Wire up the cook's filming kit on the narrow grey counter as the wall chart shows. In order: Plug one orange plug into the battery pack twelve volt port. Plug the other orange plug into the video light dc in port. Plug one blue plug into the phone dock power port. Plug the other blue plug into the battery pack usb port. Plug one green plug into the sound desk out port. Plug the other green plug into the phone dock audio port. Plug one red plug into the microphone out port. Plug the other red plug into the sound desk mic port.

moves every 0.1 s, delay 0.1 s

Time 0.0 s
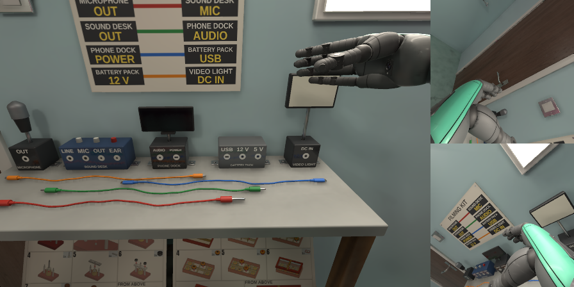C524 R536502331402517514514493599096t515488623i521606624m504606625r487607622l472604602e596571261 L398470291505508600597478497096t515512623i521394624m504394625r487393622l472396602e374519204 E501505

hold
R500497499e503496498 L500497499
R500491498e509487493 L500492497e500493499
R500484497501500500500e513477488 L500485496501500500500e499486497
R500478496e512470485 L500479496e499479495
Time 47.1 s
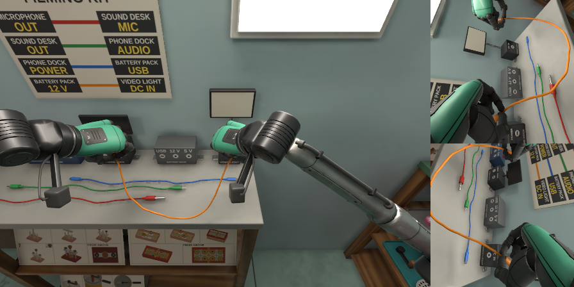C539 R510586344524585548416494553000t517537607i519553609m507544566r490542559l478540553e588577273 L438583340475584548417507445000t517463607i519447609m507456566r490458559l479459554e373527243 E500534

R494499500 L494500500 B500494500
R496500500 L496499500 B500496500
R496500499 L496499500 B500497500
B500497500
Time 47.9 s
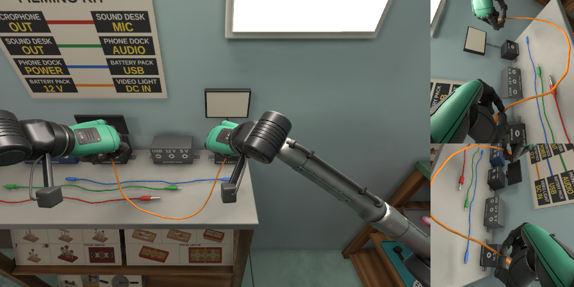C539 R507586344524585548416494553000t517537607i519553609m507544566r490542559l478540553e586578274 L435583339475584548417507445000t517463607i519447609m507456566r490458559l479459554e373528241 E500534

hold
hold
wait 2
L497500500
L493500500500499500500
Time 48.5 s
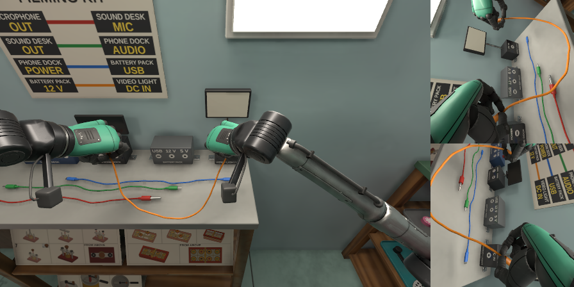C539 R507586344524584548416494553000t517537607i519553609m507544566r490542559l478540553e586578274 L435583339475584548417507445000t517463607i519447609m507456566r490458559l479459554e373529241 E500534

L488500499
L485500499500498500500
L483501498
L481502498500498501500
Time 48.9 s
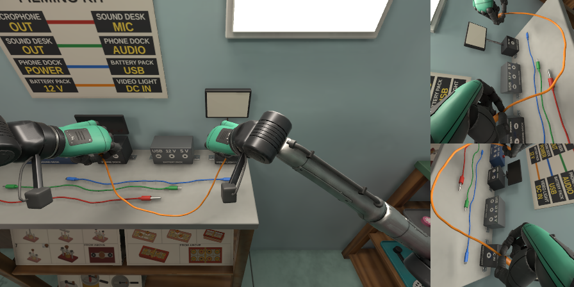C539 R507586344524584548416494553000t517537607i519553609m507544566r490542559l478540553e586578274 L430583339474584548418507443000t517463607i519447609m507456566r490458559l479459554e372531238 E500534

L480503498500498501500
L480504497
L482505496e499513485
Re500501500 L486506496e500523487
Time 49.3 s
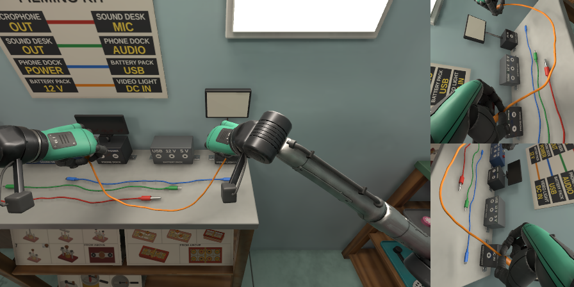C539 R507586344524584548416494553000t517537607i519553609m507544566r490542559l478540553e586578274 L421585338473584547419507442000t517463607i519447609m507456566r490458559l479459554e372535232 E500534

L491508496500501501500e502532489
L499511497500505501500e504539492
L513517498500510500500e504526502
L521514500500511500500e501505508
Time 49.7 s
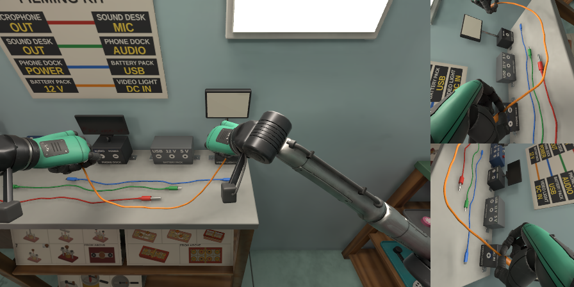C539 R507586344524584548416494553000t517537607i519553609m507544566r490542559l478540553e586578275 L420589337475584548416506446000t517463607i519447609m507456566r490458559l479459554e372546227 E500534

L519508501500509501500t501496498e500499509
L519504501500508500500t501495498i501505497e502507509
L521503501500509500500t501496498i501504497e504514510
L524502502501510500500e505517511
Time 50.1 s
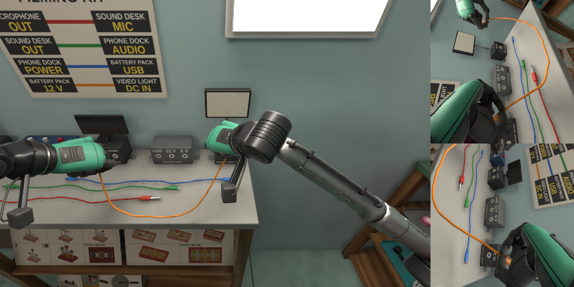C539 R507586344524584548416494553000t517537607i519553609m507544566r490542559l478540553e586578274 L429593337481584551410506458000t517463607i519447609m507456566r490458559l479459554e373548231 E500534

L528501503501511500500e506517515
L530500503500512500500i501504498e507515517
L531499502500513500500e507512518
L531498501500513500500e507509518
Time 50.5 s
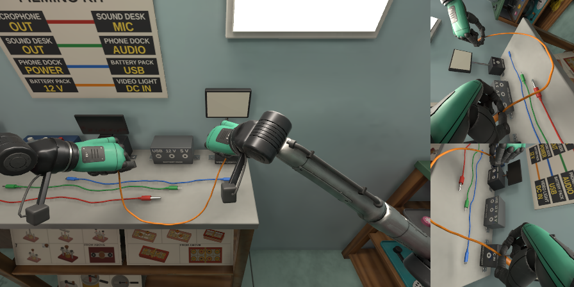C539 R507586344524584548416494553000t517537607i519553609m507544566r490542559l478540553e586578274 L441593338490583555404505474000t517463606i519447609m507456566r490458559l479459554e376556237 E500534

L529498500500512500500r500500501e507508518
L526496500500511499500e507505517
L523497499500510499500e506504514
L520497499500508500500e505502513
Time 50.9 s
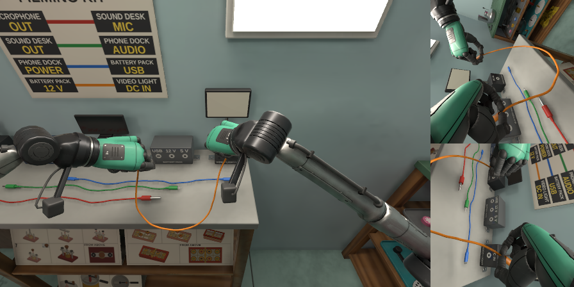C539 R507586344524584548416494553000t517537607i519553609m507544566r490542559l478540553e586578274 L454592339500583556401505491000t517463606i519447609m507455566r490458560l479459554e379559245 E500534

L516498499500507500500e504501511
L510498500500505500500e503500507
L505498500
L502499499
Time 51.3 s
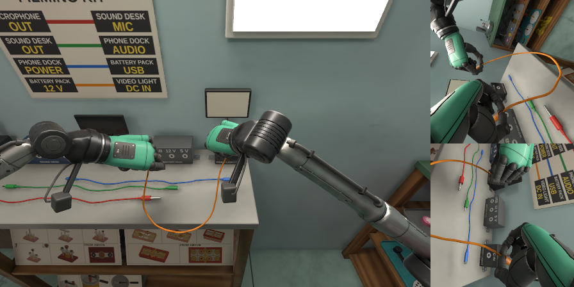C539 R507586344524584548416494553000t517537607i519553609m507544566r490542559l478540553e586578274 L460591338504583556400505500000t517463606i519447609m507455566r490458560l479459554e380560250 E500534

hold
hold
R500500500 L500500501
R500504500500498500500 L500503503
R500510501500495500500 L500507506
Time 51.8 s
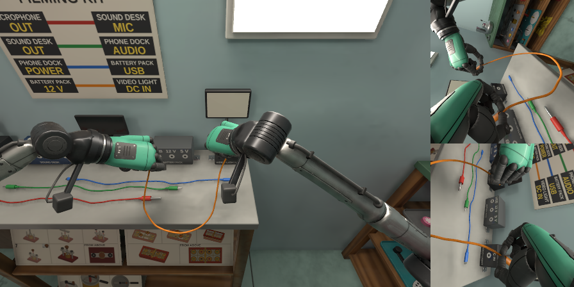C539 R507587344524584548416494553000t517537607i519553609m507544566r490542559l478540553e586578274 L460592338504583556400505500000t517463606i519447609m507455566r490458560l479459554e381560250 E500534

R501520503500490500500 L500514512
R501528504501486500500 L501520517
R502531509501485499500t501504498m500500501 L501524519
R502531514501484499500t501505498i501495497 L500525520
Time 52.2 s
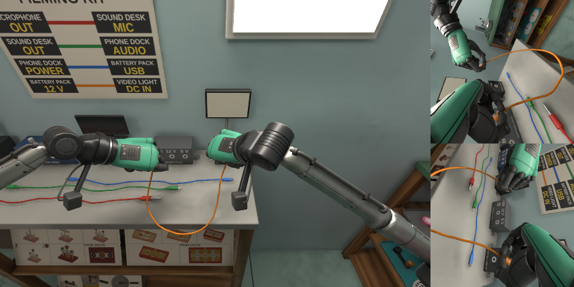C539 R507594345518584551409494542000t517537607i519553609m507544566r490542559l478540553e590579271 L460597343504583556400505500000t517463606i519447609m507455566r490458560l479459554e384564253 E500534

R501529517501483500500t501505497m500501499r500500499l501501499 L499525521501501499500
R501528519501483500500t501506497i501494496m500501498r500501498 L500525520i501505497r500500499
R502526520501484500500t501507497i501493496m500500497l500501498 L500524519i500504497m500500499l500500499
R502523519500485500500t501507496i501493495m500500498r499501498 L500522518i500505497
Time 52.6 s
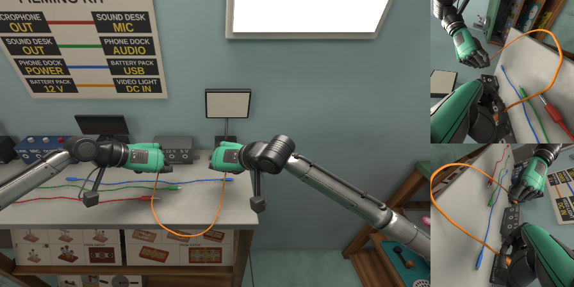C539 R507607352506583555402495519000t518537607i520552609m507545565r490542558l479541553e592578270 L461608352506583556400506501000t517463606i520447609m507455566r490458559l479459554e389570257 E500534

R502517515500489500500 L500517514t501495498r500499499
R501511509501493500500m500501499 L500510508t501494497i501506496m500500498r499499498l500499499
R500504503501496501500t500506497i500494496r500500499 L500504503t501495498i501505497
R500501500t500504498i500496497 Lt501497499i501504498m500500499
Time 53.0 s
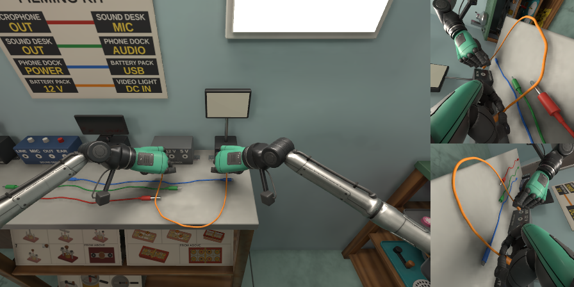C539 R507616359497583556400495502000t518537606i520552608m507545563r489543557l478541551e590576273 L461616358506583556400506501000t517463606i519447608m507455565r490457558l478459553e394573261 E500534

Rt500503499i500496498m500499501r500500501l501500501 Lm500500501r500501501l501500501
Ri501496498m500499502r500499502 Lm500500502l501501501
Rm500499503l501499502 Lm500500502r500501502
Rr500499502 L501500501
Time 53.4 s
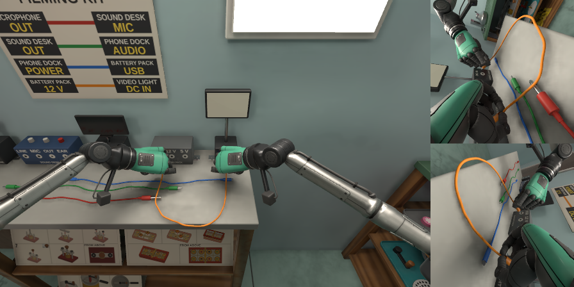C539 R507616359496583556400494501000t517537607i519553609m507544564r490543557l478541552e590576273 L461616358505583556400506501000t517463607i519447609m507456565r490458558l479459553e394573261 E500534

R500501502 L503500503
R501502505 L505500505
R501503507 L507500506
R501504507 L508500507
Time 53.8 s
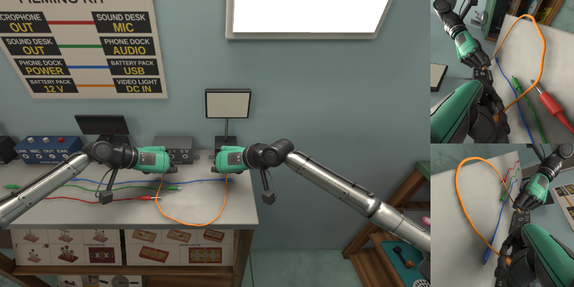C539 R507617360496583556400494501000t517537607i519553609m507544566r490542559l479540553e590576273 L462617360505583556400506501000t517463607i519447609m507455566r490459559l479459553e396574262 E500534

R501503506 L507500506
R501502504 L505500504
L503500502
hold
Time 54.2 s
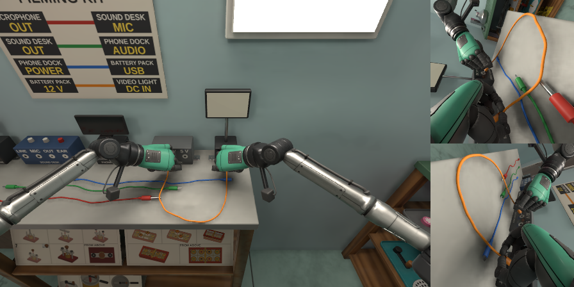C539 R508618362496583556400494501000t517537607i519553609m507544566r490542559l479540553e588577274 L465617362505583556400506501000t517463607i519447609m507455566r490459559l479459553e398574264 E500534

hold
hold
R500498501 L500499501
R501496502 L500499503
R501497503 L500499504
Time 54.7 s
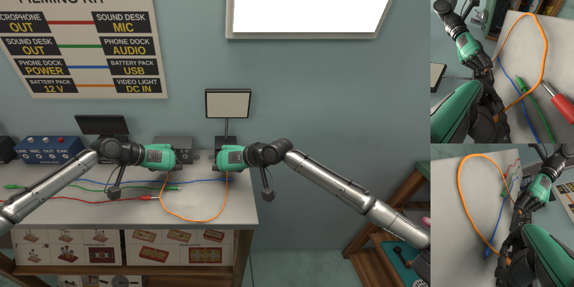C539 R508618363496583556400494501000t517537607i519553609m507544566r490542559l479540553e588576274 L465617362505583556400506501000t517463607i519447609m507455566r490459559l479459553e399575265 E500534

R500498504 L500499504
R499497502 L501497502
R499494501 L501495501
R499492501m500500501 L501494500t500496498
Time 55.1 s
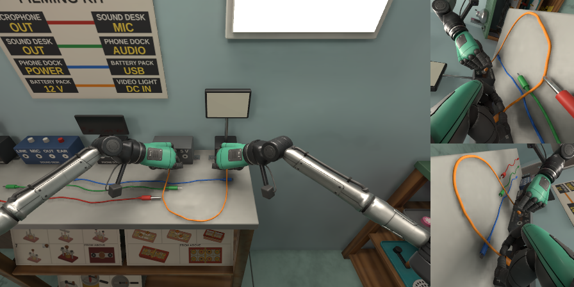C539 R508617364496583556400494500000t517537607i519553609m507544566r490542559l479540553e588576275 L465616364505583556400506501000t518463607i519447609m507455566r490459559l479459553e400575266 E500534

R499492501t501505498i501495497 L501493501t500495498i501505497r500499499
Ri501494496m500500499r500501499l500501499 Lt500494497i501506496m500500499r500499498l500499499
R500498501t500507497m500501498r500501498 Lt500493497m500500498
Rt500507496i501493496m500500497l500501498 Lt500492496i501507495r500499498l500499498
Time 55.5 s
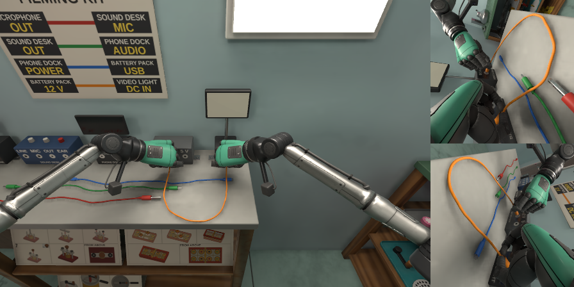C539 R507614364496583556400494501000t518536607i520553609m507544567r490542559l479541553e588575276 L466614364505583556400506501000t518464607i519447609m507455566r490458558l478459553e399574266 E500534

Rt500508496i501492495m500501498r500501498 Lm500500498
Rt500509495i501491494 Lt500491495i501509494
R500499503t501513493i502488492 L500498504t501487493i502512492
R501499505 L501497505
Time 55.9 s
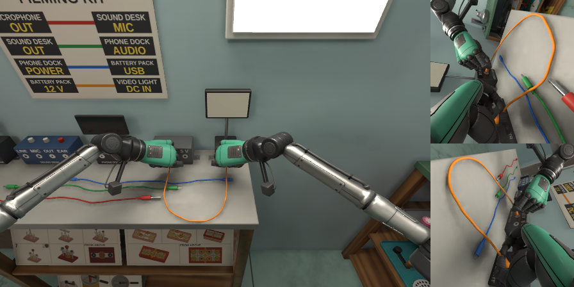C539 R507614364496583556400494501000t518536607i520553609m507545564r490543557l478542551e588575276 L466614364505583556400506501000t518464607i521448608m507455563r490457556l478458551e399574266 E500534

R500499506m500500499r500500499 L501498506
R501499508 L500499508r500500499
R502499509 L499499510
R502499511 L499499511
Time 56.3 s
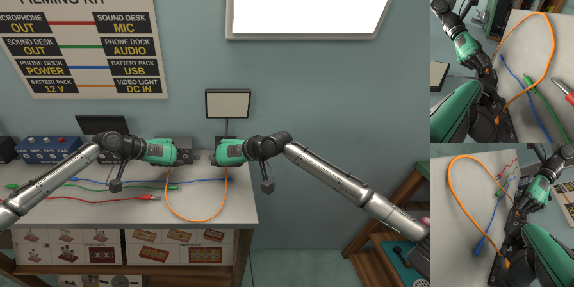C539 R507614365496583556400494500000t518536607i520552608m507545563r490543556l478542551e587575277 L466614366505583556400506501000t519464607i520448608m507455563r490457556l478458551e400574268 E500534

R502499512 L498499512
R502499512 L498500513
R502500511
hold
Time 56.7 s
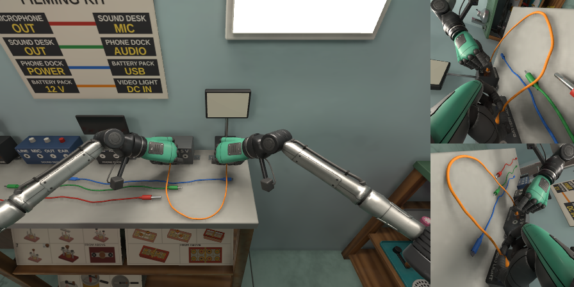C538 R507614367495583556400494500000t519537606i520553609m507545563r490543556l478542551e586575278 L466614368505583556400505502000t519463606i520447608m507455563r490457556l478458551e402574270 E500534

hold
R501500505 L499499505
R500500502 L500499502
R500500499 L500500499
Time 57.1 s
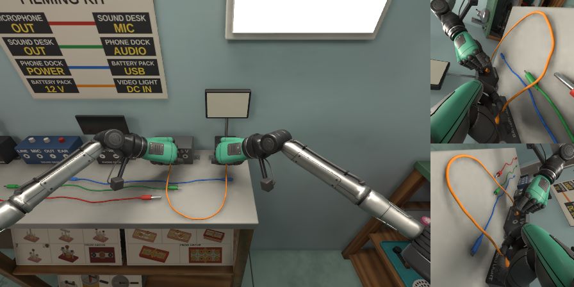C539 R507614367496583556400494500000t519537606i520553609m507545563r490543556l478542551e586575278 L466614367505583556400505501000t519463606i520447608m507455563r490457556l478458551e402574269 E500534

R500500497 L500500497
hold
Rt500511495i502489493 Lt500489494i502511493
Rt500507496i501492495 Lt500493497i501507496m500499499
Rt500506497i501493496 Lt500494497i501506496
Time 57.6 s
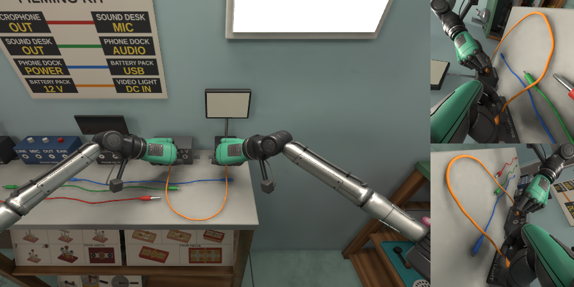C539 R507614365496583556400494501000t518537606i519553609m507545563r490543556l478542551e587575276 L466614366505583556400506501000t518463606i519447609m507455563r490457556l478458551e401574267 E500534

L500499499
hold
R500499498 L500499498
hold
Rt501507497i502493495 Li501507496
Lt501492496i502508495
Rt501508496i502492495 Lt501491495i502510494
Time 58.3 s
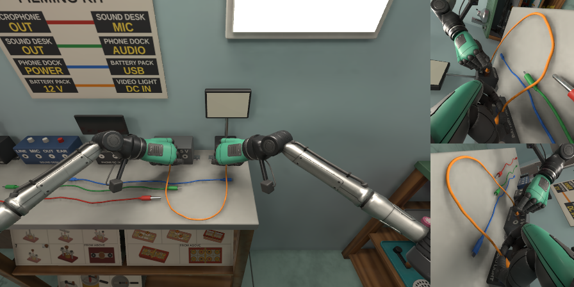C539 R507614365496583556400494501000t518537607i520553609m507545563r490543556l478542551e587575276 L466614365505583556400506501000t518463607i519447609m507454562r490457556l478458551e400574267 E500534

Rt500509495i500491494 Lt501490494i502511493
Rt500508496i499492494m500500501r500500501 Lt500491495i500508494m500501501r500500501l500500501
Rt500503498i497498497m500499505r500498503l501498502 Lt500496498i500501497m500501505r500501504
Rt499497500i495506499m499501507r500497507l500499504 Lt500503501i499493499m500501507r500502508l501502505
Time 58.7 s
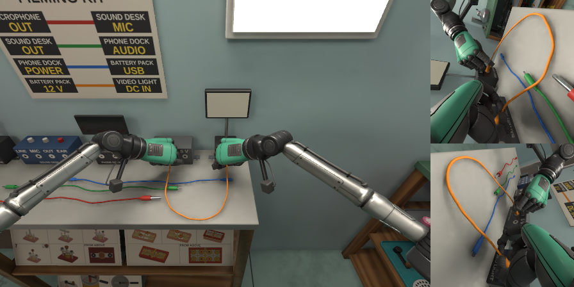C539 R507614365496583556400494501000t518537607i523552609m507545563r490543557l478542551e587575276 L466614365505583556400506501000t518463607i519447609m507455563r490457556l478458551e400574267 E500534

Rt500495501i497510499m499499509r500498508l500498505 Lt500505500i499491499m499501510r500501506l501503507
Rt500494501i497510499m500499507 Lt500506500i499491500r500501503l501502506
Rt500497500i498506500l500500502 Li499496500m500500502r500500502l500501504
Ri499501500r500500502l501500502 Lt500501500m500500502r500500502
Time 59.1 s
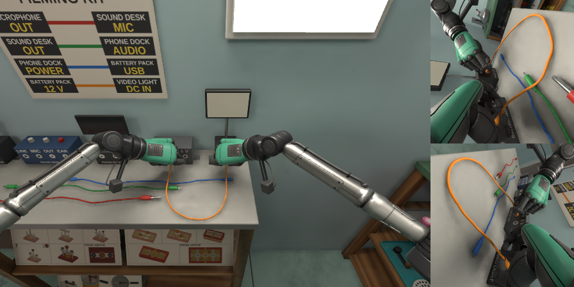C539 R507614365496583556400494501006t517532607i518562608m506544573r490540565l478539556e587575276 L466614365505583556400506501006t518468606i518438608m506457573r490459563l479461558e400574267 E500534

Lr500500502l500500501
Rl500500502
Rl500500502 Lr500501501
R500493498 L500493497
R502483494 L500483493
